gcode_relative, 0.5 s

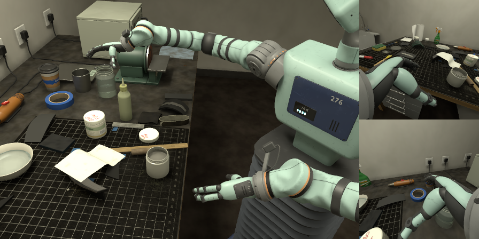R 417 -692 205, 74 16 -65, 24 -97 3, 81, tips 12 -31 89, 18 110 89, 4 111 91. L 445 -52 136, -11 -77 -62, -99 14 0, 81, tips 13 10 103, 18 -89 104, 4 -89 105. Camera 830 256 687, -53 -61 -59, -77 64 3

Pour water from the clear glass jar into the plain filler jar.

T1 G91 G1 X-98.4 Y-86.7 Z19.1 A2.5 B-4.3 C-16.2 S80.6
T2 G91 G1 X0.0 Y0.0 Z0.0 A0.0 B0.0 C0.0 S80.0
